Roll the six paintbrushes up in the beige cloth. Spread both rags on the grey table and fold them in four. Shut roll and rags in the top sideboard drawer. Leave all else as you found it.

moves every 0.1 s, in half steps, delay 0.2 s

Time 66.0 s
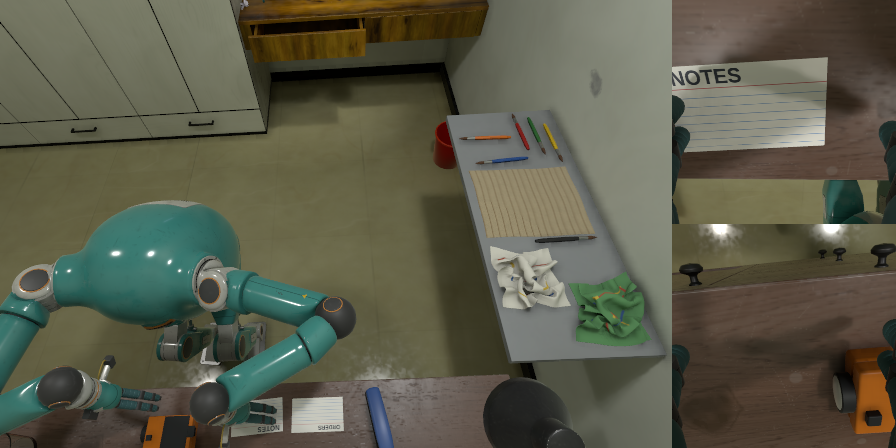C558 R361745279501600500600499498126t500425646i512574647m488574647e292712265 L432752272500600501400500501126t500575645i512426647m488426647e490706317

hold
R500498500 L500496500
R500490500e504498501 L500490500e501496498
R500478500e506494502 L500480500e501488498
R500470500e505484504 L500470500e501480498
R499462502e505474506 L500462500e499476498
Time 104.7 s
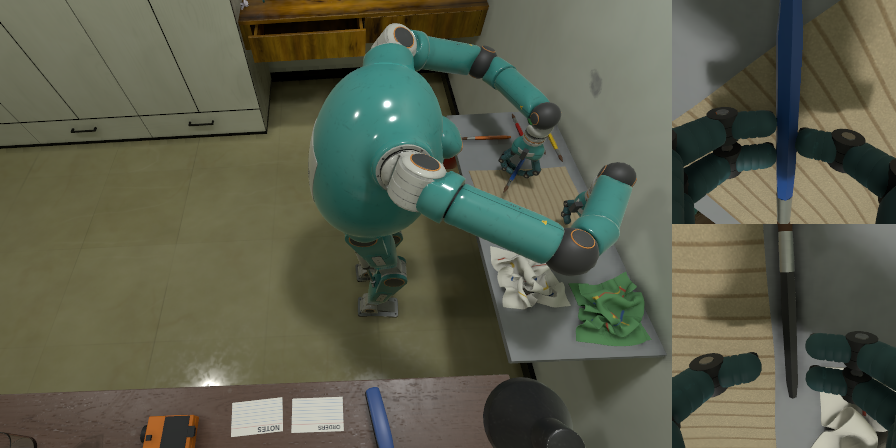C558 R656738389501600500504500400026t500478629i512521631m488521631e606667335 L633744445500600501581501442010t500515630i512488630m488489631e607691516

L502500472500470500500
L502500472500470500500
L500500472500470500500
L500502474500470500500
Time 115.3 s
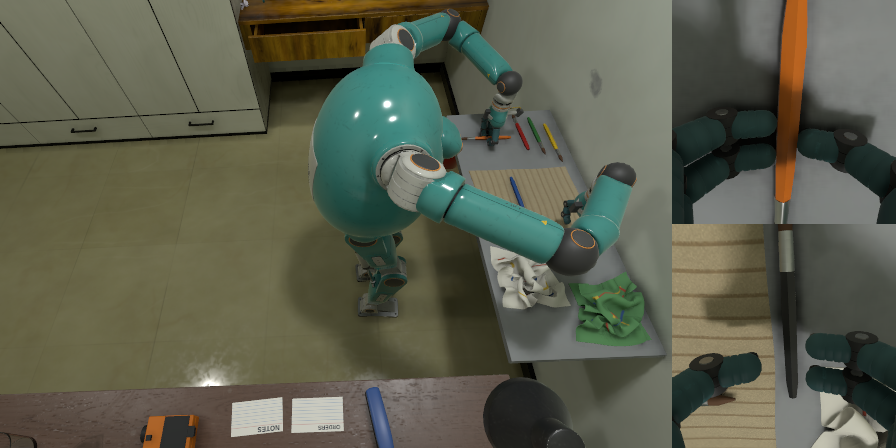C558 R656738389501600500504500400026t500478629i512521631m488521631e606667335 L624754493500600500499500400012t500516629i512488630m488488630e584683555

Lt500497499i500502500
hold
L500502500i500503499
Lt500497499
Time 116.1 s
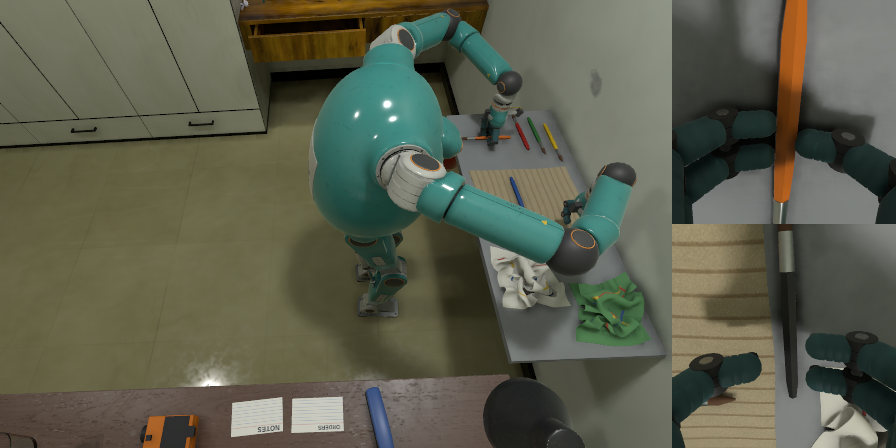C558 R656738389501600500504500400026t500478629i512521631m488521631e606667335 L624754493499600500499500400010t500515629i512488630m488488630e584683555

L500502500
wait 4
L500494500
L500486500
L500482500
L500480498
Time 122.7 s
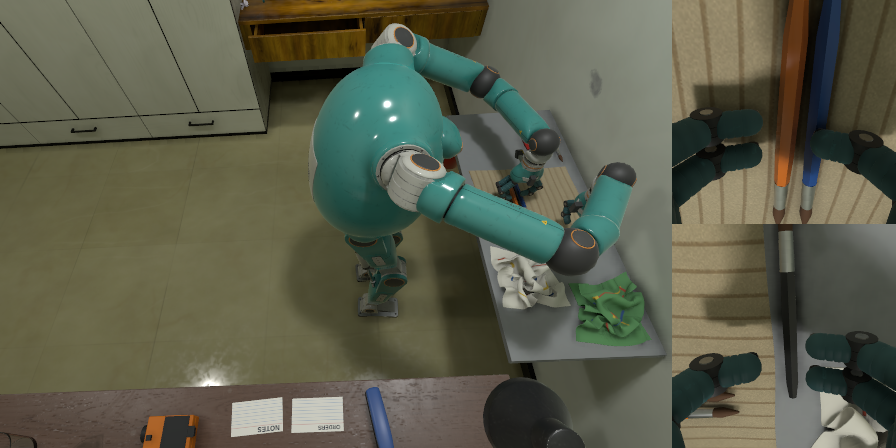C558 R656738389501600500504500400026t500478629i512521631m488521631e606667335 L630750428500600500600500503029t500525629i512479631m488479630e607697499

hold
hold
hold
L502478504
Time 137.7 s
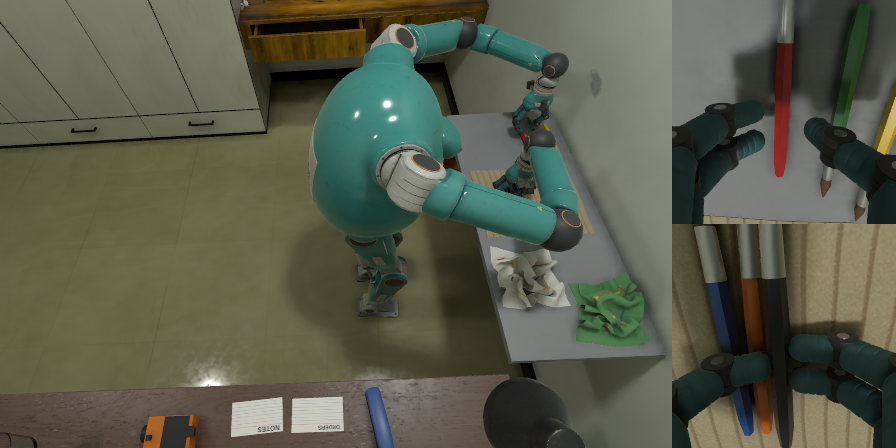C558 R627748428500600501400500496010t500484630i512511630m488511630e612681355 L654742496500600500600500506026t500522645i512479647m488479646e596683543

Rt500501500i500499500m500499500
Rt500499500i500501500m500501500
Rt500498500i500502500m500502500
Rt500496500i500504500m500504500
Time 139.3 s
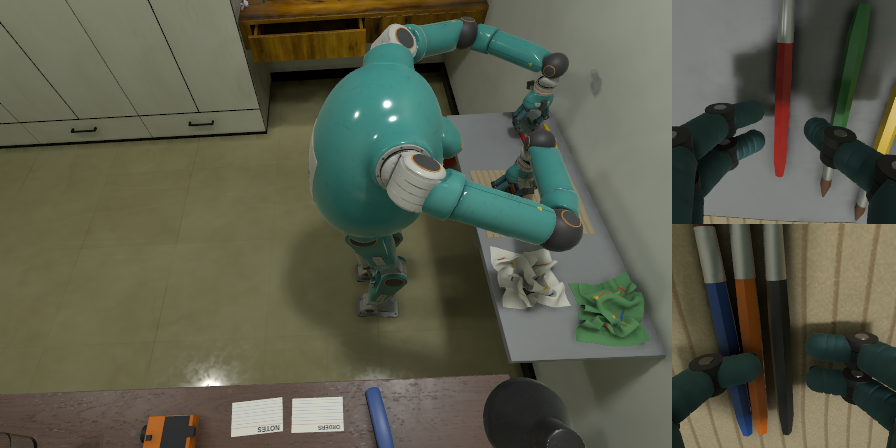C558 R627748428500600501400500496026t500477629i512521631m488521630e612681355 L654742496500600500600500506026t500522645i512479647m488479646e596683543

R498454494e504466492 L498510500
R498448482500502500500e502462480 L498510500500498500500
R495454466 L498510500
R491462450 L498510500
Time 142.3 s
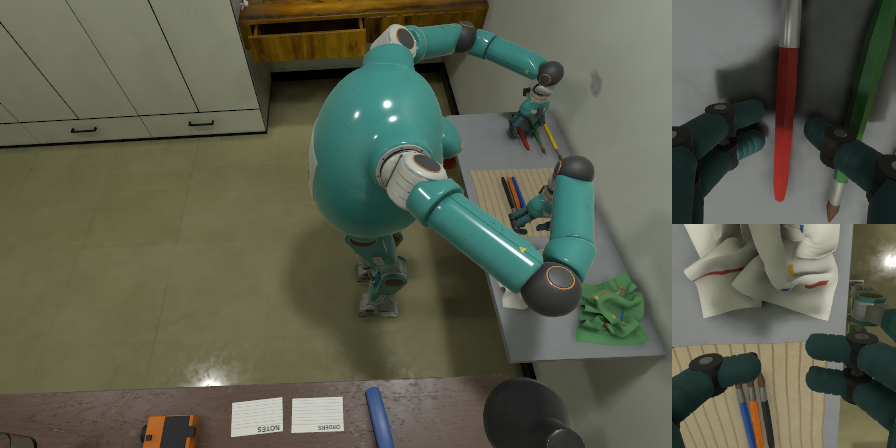C558 R619719379499600500400499499026t500477629i512521631m488521630e585657312 L654749496500600500600500506026t500522645i512479647m488479646e595687543

hold
hold
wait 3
Lt500498500i500502500m500502500
Lt500495500i500505500m500504500
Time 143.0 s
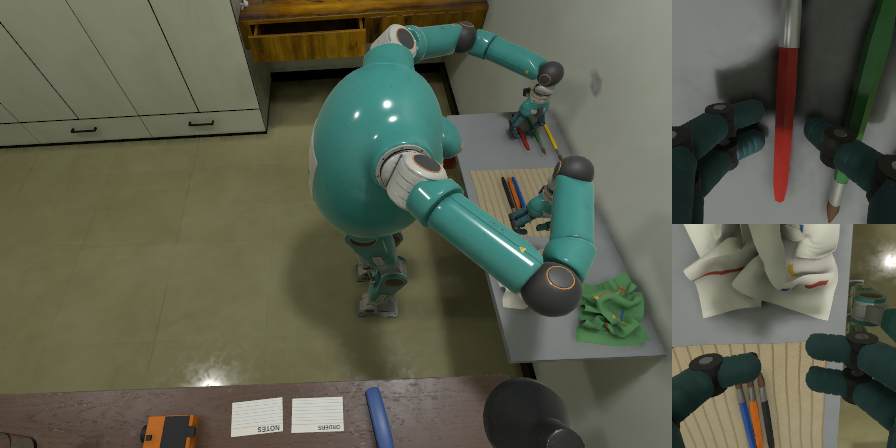C558 R619719379499600500400499499026t500477629i512521631m488521630e585657312 L654749496500600500600500506026t500522645i512479646m488479646e595687543

Lm500504500
Lt500495500i500505500m500504500
Lt500495500i500505500m500504500
Lt500495500i500505500m500504500
Lt500495500i500505500m500504500
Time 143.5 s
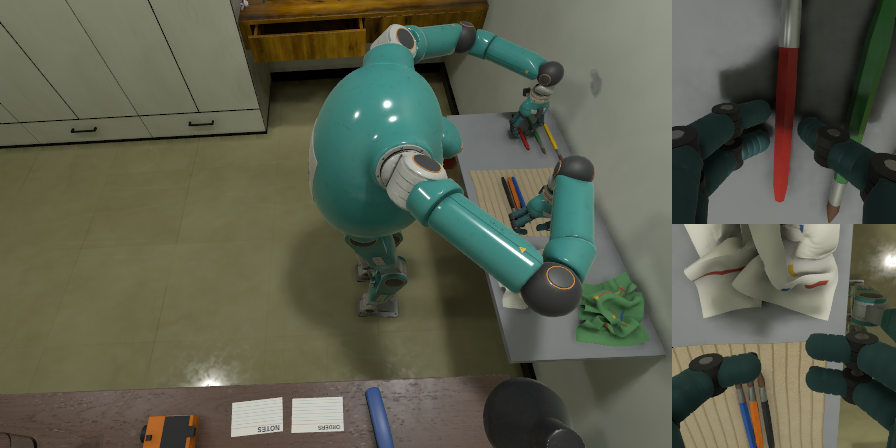C558 R619719379499600500400500499026t500477629i512521631m488521630e585657312 L654749496500600500600500506017t500517645i512483646m488483646e595687543

Lt500499500i500501500m500505500
Lt500498499i500502499m500501499
L500502500t500495497i500504498m500503498
Lt500493497
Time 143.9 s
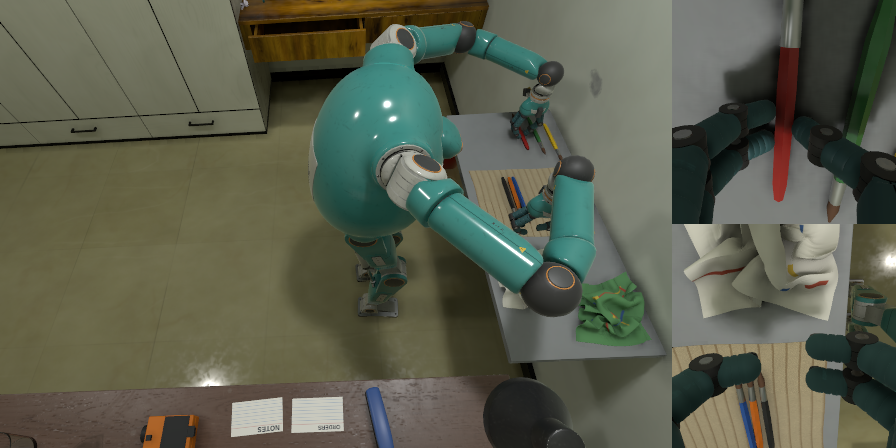C558 R619719379500600500400500499026t500477629i512521631m488521630e585657312 L654749496500600500600500506011t500514646i512487647m488487647e595687543

L500502500t500494498
Li500504499
Lm500504499
hold
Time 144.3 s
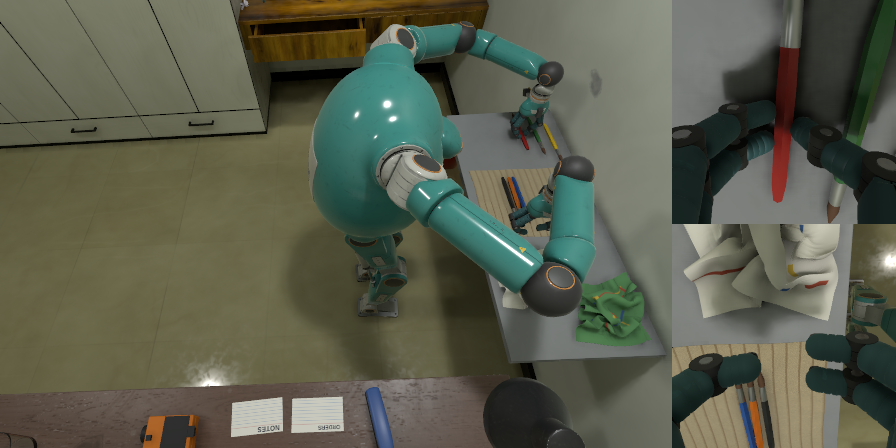C558 R619719379499600500400499499026t500477629i512521631m488521630e585657312 L654749496500600500600500506009t500513645i512487646m488487646e595687543

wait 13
L500492500
L500486500
L502482500
L500480498
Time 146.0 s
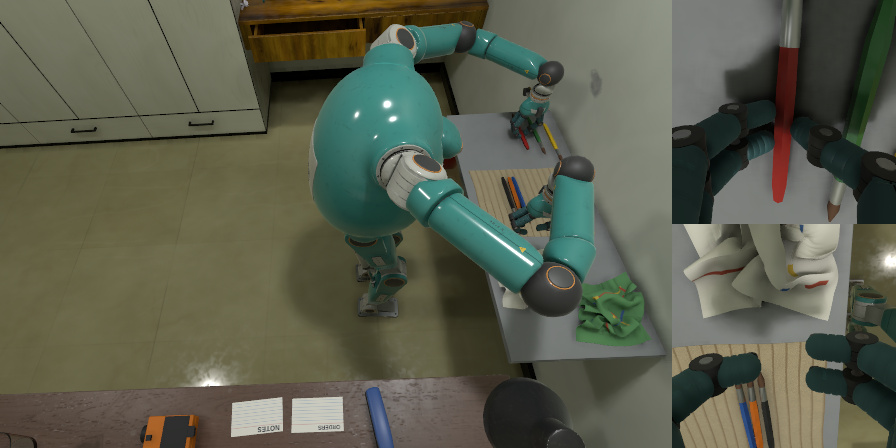C558 R619719379499600500400499499026t500477629i512521631m488521630e585657312 L654748496500600500600500506009t500513645i512487647m488487646e595687543

L494470488
L490462474502502500500
L489468460
L487478450
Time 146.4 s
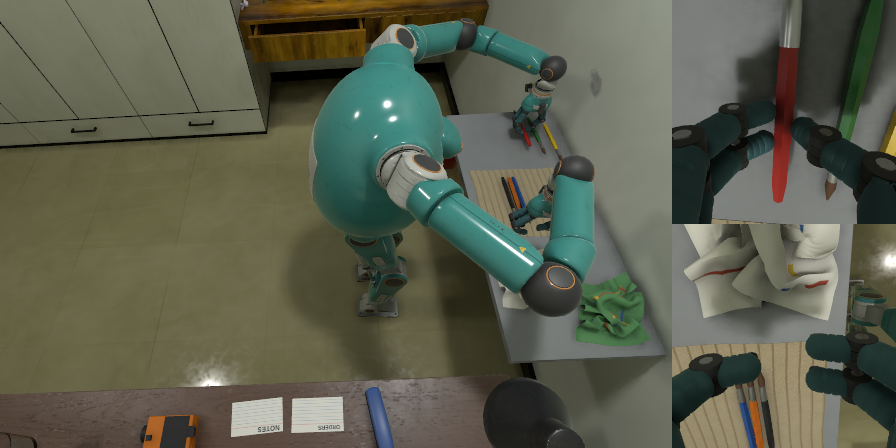C558 R619719379500600500400500499026t500477629i512521631m488521630e585657312 L653743494500600500600500506009t500513645i512487647m488487646e595684543

L487486442
L487492436
L485498430
L485500426
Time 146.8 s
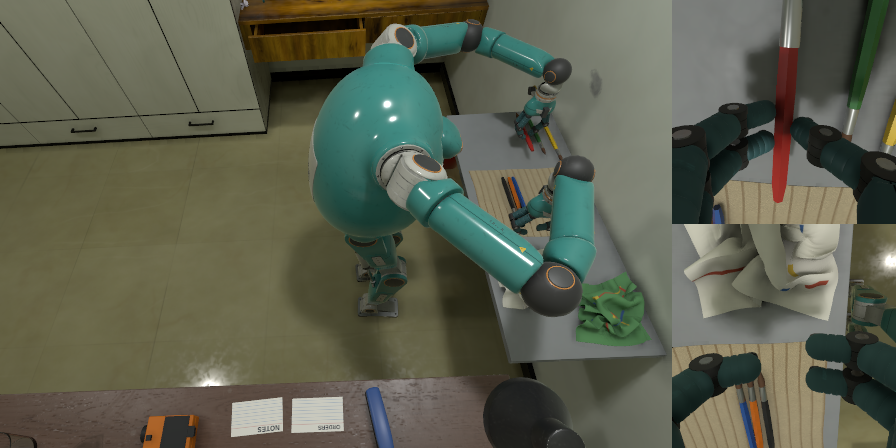C558 R619719379499600500400499499026t500477629i512521631m488521630e585657312 L650738482500600500600500506009t500513645i512487647m488487646e599683539

L485498424
L485500424500500502500
L483500422
L483500420
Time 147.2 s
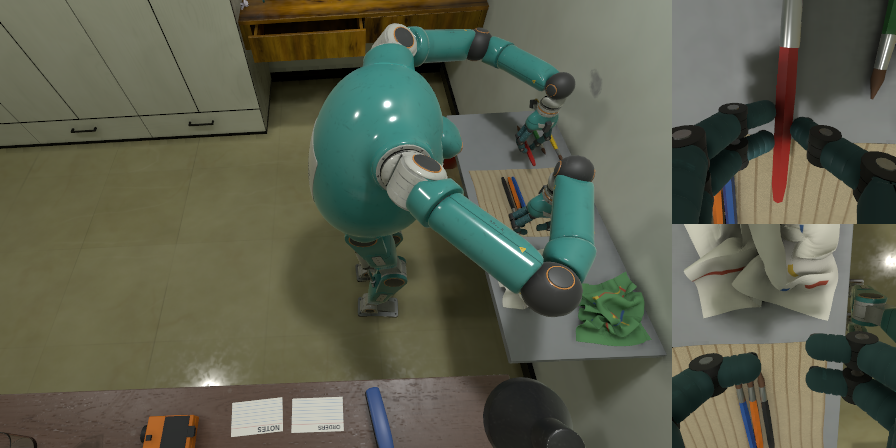C558 R619719379499600500400499499026t500477629i512521631m488521630e585657312 L647738466500600501600499505009t500513645i512487647m488487646e604684529

L483500420
L485500422
L485498424
L485500426498500500500
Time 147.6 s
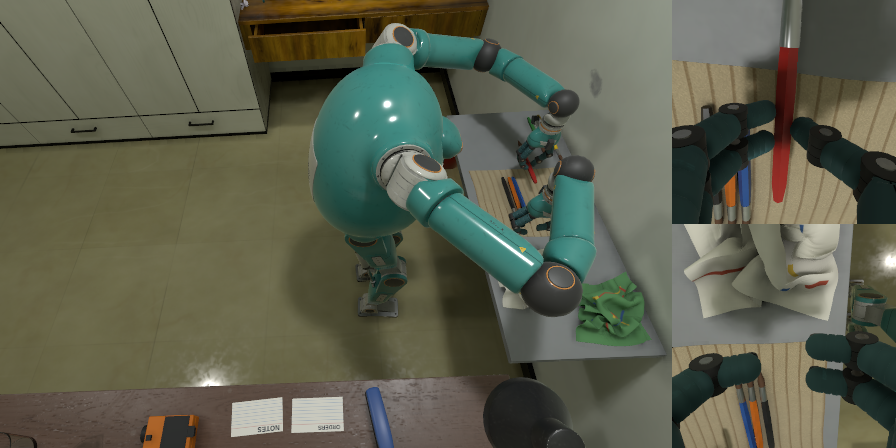C558 R619719379499600500400499499026t500477629i512521631m488521630e585657312 L644738448500600501600500505009t500513645i512487647m488487646e609686516

L485502430
L487504434
L489508442
L489518452
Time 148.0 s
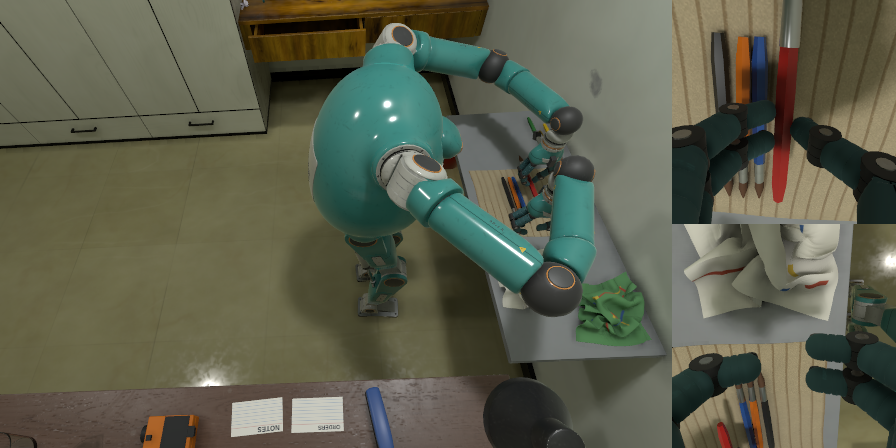C558 R619719379499600500400499499026t500477629i512521631m488521630e585657312 L640738432500600500600500505009t500513645i512487647m488487646e611686503

L493530466
L496538478
L498526490
hold
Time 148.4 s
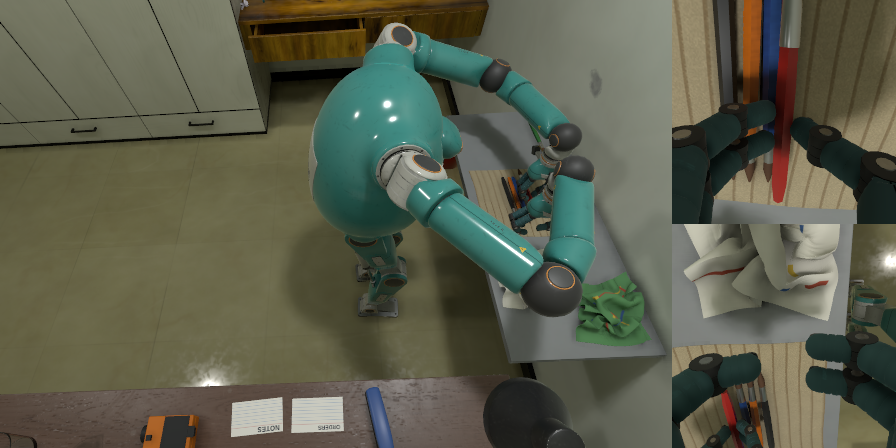C558 R619719379499600500400499499026t500477629i512521631m488521630e585657312 L638743423500600500600500505009t500513645i512487647m488487646e611687493

hold
L502502502
L504506502500498502500
L504504500
hold
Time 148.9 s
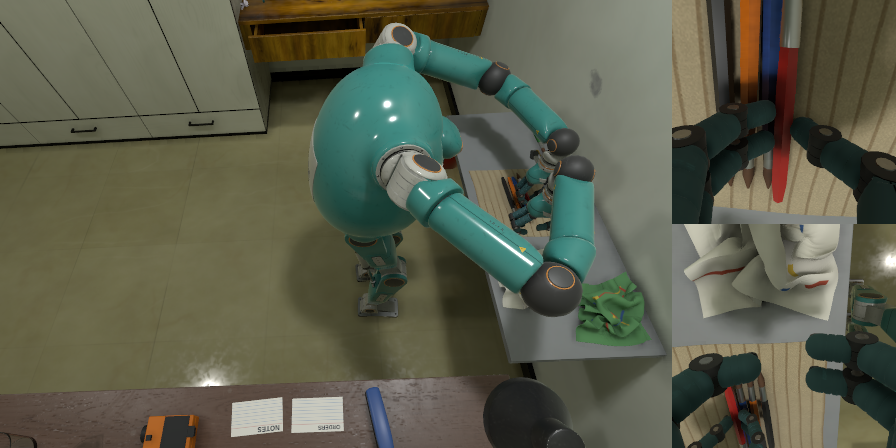C558 R619719379500600500400500499026t500477629i512521631m488521630e585657312 L638745422501600500600499505009t500513645i512487647m488487646e611689492

hold
hold
hold
Lt500498499i500502499m500502499
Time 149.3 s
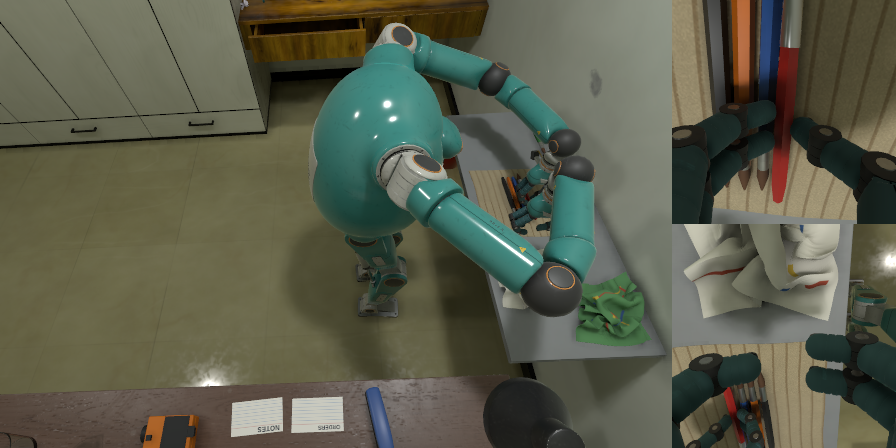C558 R619719379499600500400499499026t500477629i512521631m488521630e585657312 L639746422500600500600500506009t500513645i512487647m488487646e610689492

Lt500501500i500501500m500501500
Lt500502500i500498500m500498500
Lt500502500i500497500m500497500
Lt500504500i500495500m500495500
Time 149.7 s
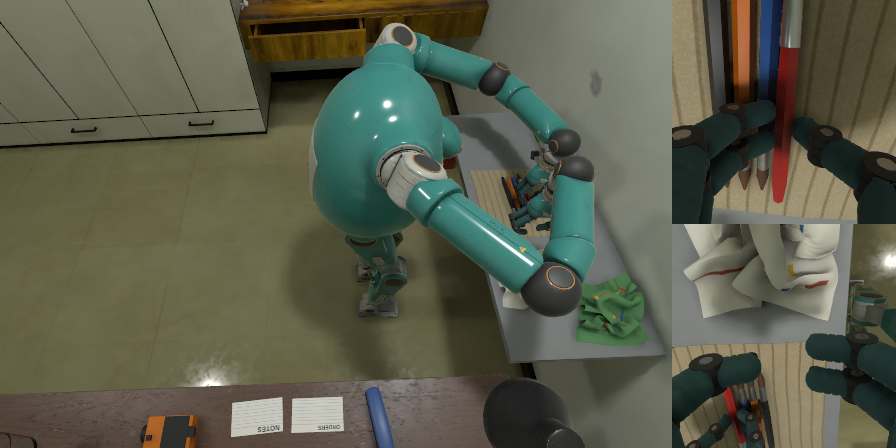C558 R619719379499600500400499499026t500477629i512521631m488521630e585657312 L639746422500600500600500506010t500514645i512487647m488487646e610689492

Lt500507500i500493500m500493500
Lm500495500
hold
hold
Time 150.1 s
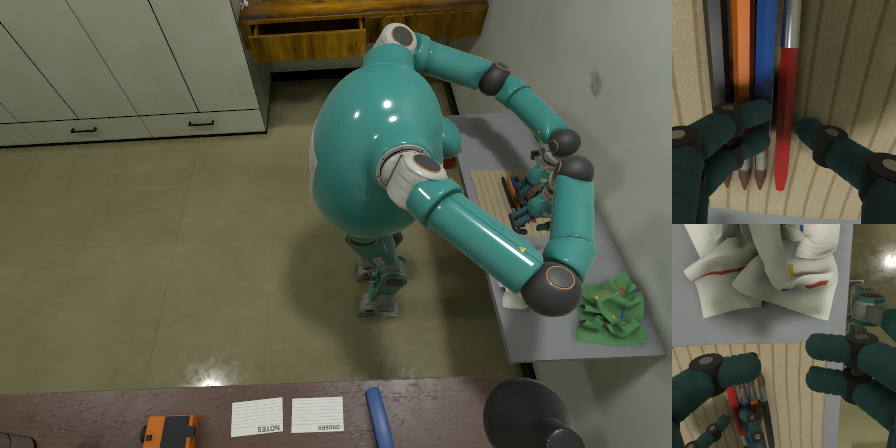C558 R619719379499600500400499499026t500477629i512521631m488521630e585657312 L639746422500600500600500506019t500518645i512482647m488482646e610689492

Lt500501500
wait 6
L500478502
L502458506
L506456516
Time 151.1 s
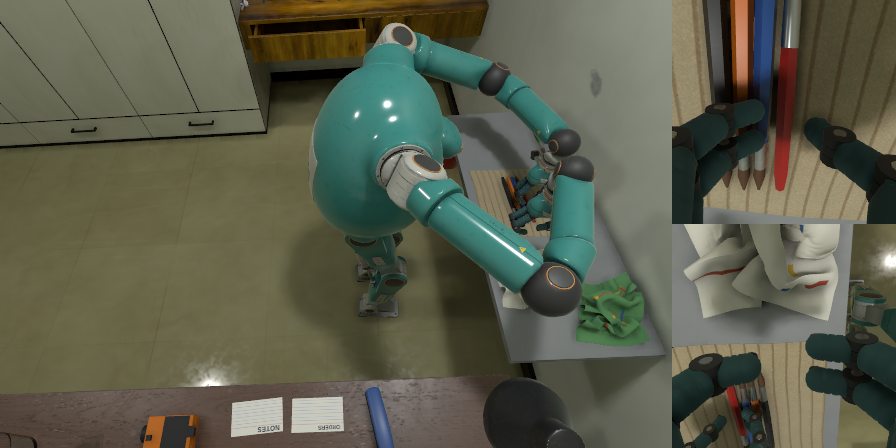C558 R619719379499600500400499499026t500477629i512521631m488521630e585657312 L639746422500600500600500506026t500522645i512479647m488479646e610689492

L510468528e504492522
L515480542
L519490550500502500500
L523494560
